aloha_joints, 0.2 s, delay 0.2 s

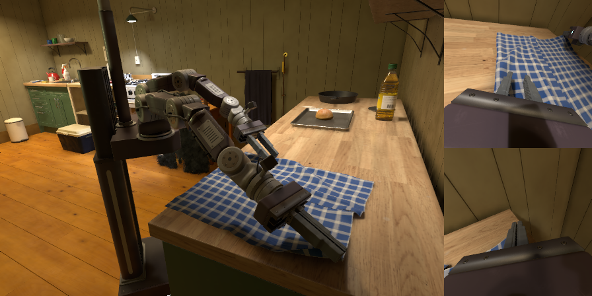R joints 72 78 39 131 10 -134, 325 -914 962, 40 -85 -34, -90 -43 1, 2. L joints -56 69 51 84 13 -91, 423 -454 950, 29 -82 -50, -94 -33 0, 30. Torso joints 639. Camera 52 -1214 1297, 24 90 -35, 96 -28 -5
[-0.976, 1.201, 0.885, 1.460, 0.224, -1.584, 0.27, 1.264, 1.355, 0.673, 2.287, 0.167, -2.346, 0.02, 0.639]

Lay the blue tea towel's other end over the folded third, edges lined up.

[-0.974, 1.334, 0.695, 1.258, 0.182, -1.347, 0.27, 1.264, 1.357, 0.670, 2.289, 0.166, -2.347, 0.03, 0.639]
